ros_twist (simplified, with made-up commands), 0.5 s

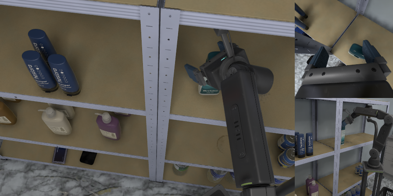R 327 -165 1266, 76 -3 -65, 3 -100 7, 94. Camera 26 203 2036, 35 -22 -91, -56 -83 -2

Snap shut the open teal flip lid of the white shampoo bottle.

twist: {linear: {x: -0.005, y: -0.001, z: 0.038}, angular: {x: 0.00, y: 0.00, z: 0.00}}
gripper: {position: 0.094}
